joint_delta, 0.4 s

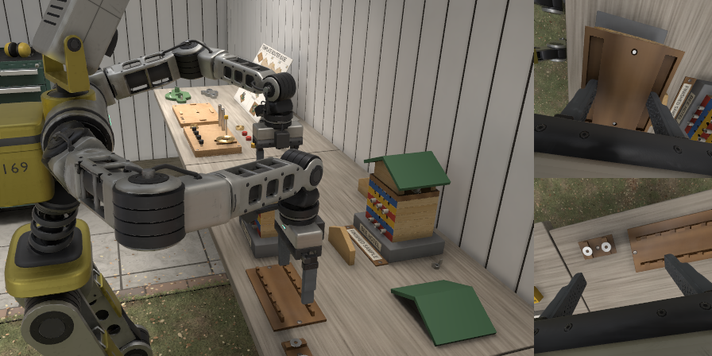R joints 119 75 -123 109 -85 83 33, 390 -376 133, 0 0 -100, 3 100 0, 110. L joints 105 5 -103 71 -72 84 -31, 484 -21 180, 0 0 -100, 100 -7 0, 69. Torso joints 436. Base. Camera 85 -1072 666, 31 86 -41, 94 -33 1

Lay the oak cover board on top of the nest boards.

R499499500499500499500500 L488499494501492489501515 B500500500
